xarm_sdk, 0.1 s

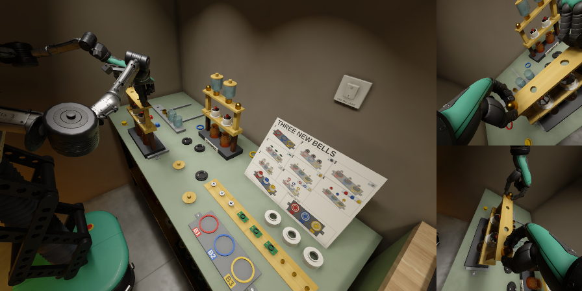R 519 -5 1049, 0 -1 -100, 32 95 -1, 20, tips 15 29 124, 24 64 125, 7 65 126, -10 40 65, -21 40 59. L 517 224 1051, 1 1 -100, -99 13 0, 19, tips 17 -30 124, 24 -63 125, 6 -64 125, -10 -40 64, -21 -39 58. Base. Camera 305 -808 1443, 48 61 -62, 80 -59 4
right.set_servo_cartesian([519.3, -5.5, 1049.4, -179.6, 0.1, 161.4])
right.set_gripper_position(181)
right.move_thumb(14.9, 29.0, 124.4)
right.move_index(23.6, 63.9, 125.3)
right.move_middle(6.6, 64.9, 125.8)
right.move_ring(-10.3, 40.0, 65.4)
right.move_little(-21.4, 39.6, 58.8)
left.set_servo_cartesian([516.9, 224.5, 1050.8, -179.7, 0.7, -97.2])
left.set_gripper_position(164)
left.move_thumb(16.5, -29.7, 124.1)
left.move_index(23.9, -62.9, 125.3)
left.move_middle(6.1, -63.5, 125.2)
left.move_ring(-10.0, -40.4, 63.7)
left.move_little(-21.1, -39.4, 57.9)
base.move(0.0, 0.0, 0.0)

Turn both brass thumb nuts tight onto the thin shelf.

right.set_servo_cartesian([519.6, -5.5, 1050.1, -179.8, 0.1, 146.9])
right.set_gripper_position(30)
right.move_thumb(16.9, 45.4, 119.0)
right.move_index(22.8, 55.9, 122.2)
right.move_middle(5.5, 55.4, 121.7)
right.move_ring(-10.3, 40.1, 62.9)
right.move_little(-21.2, 39.6, 56.3)
left.set_servo_cartesian([517.5, 224.9, 1051.4, -179.7, 0.7, -111.5])
left.set_gripper_position(31)
left.move_thumb(16.4, -46.3, 119.1)
left.move_index(22.8, -54.3, 122.9)
left.move_middle(5.7, -55.1, 122.1)
left.move_ring(-10.0, -40.4, 60.8)
left.move_little(-20.6, -39.4, 56.3)
base.move(-0.2, -0.1, 0.0)
